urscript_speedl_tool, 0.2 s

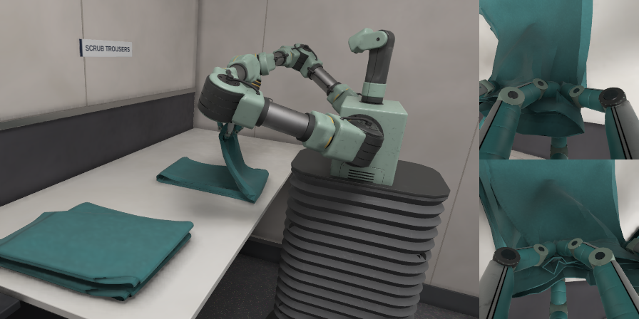R 11 279 1244, -27 95 -17, -54 -30 -78, 4, tips 0 -13 145, 9 -1 145, -8 3 145. L -19 280 1141, -16 93 34, 3 35 -94, 4, tips 0 11 143, 10 -1 142, -7 -5 142. Base. Camera 1299, 3 31 95, 100 -8 0

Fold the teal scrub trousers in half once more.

speedl(in_tool([0.009, -0.001, -0.006, 0.00, 0.00, 0.00]), a=5) # right
rq_move(187) # right
set_thumb([0.000, 0.000, 0.000]) # right
set_index([0.000, 0.000, 0.000]) # right
set_middle([0.000, 0.000, 0.000]) # right
speedl(in_tool([0.007, 0.001, -0.006, 0.00, 0.00, 0.00]), a=5) # left
rq_move(210) # left
set_thumb([0.000, 0.000, 0.000]) # left
set_index([0.000, 0.000, 0.000]) # left
set_middle([0.000, 0.000, 0.000]) # left
set_base([-0.002, 0.000, 0.00])
